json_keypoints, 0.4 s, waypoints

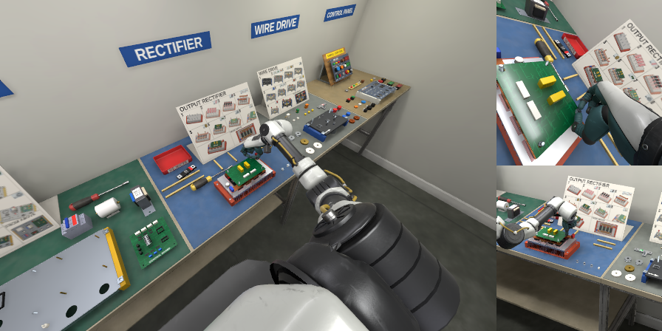R 509 -442 83, 6 3 -100, 87 49 7, 1, tips 17 35 106, 18 57 108, 7 43 68, -10 40 62, -22 40 55. Base. Head -39 48. Camera 51 -56 698, 52 -42 -75, -63 -77 0
{"arm": {"points": [501.5, -446.4, 202.7, 500.2, -447.5, 82.3, 518.1, -437.4, 83.7], "thumb": [17.5, 34.5, 106.0], "index": [18.4, 57.1, 107.9], "middle": [6.6, 43.3, 68.5], "ring": [-10.0, 40.2, 61.5], "little": [-21.8, 40.3, 55.2]}, "base": [0.0, 0.0, 0.000], "head": [-0.685, 0.838]}

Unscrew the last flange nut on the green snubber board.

{"arm": {"points": [505.8, -447.9, 201.8, 505.6, -448.3, 81.4, 515.5, -431.0, 82.9], "thumb": [17.6, 40.3, 103.8], "index": [19.5, 49.1, 103.8], "middle": [6.6, 44.3, 66.5], "ring": [-10.0, 41.2, 59.5], "little": [-21.5, 40.5, 55.1]}, "base": [-0.1, 0.0, 0.000]}
